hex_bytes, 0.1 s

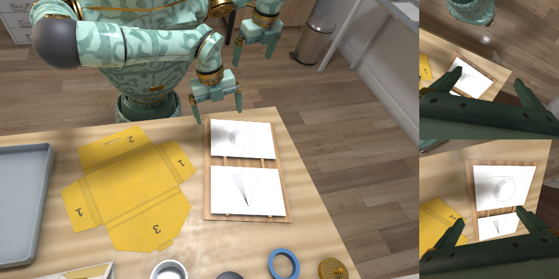R 86 555 488, 28 95 -16, 94 -24 24, 110. L 185 485 663, 0 100 0, 90 0 44, 110. Base. Camera 1479, 9 81 58, 99 -11 0

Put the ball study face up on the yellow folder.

8627B380A89C823889000800800800800800800000800800800
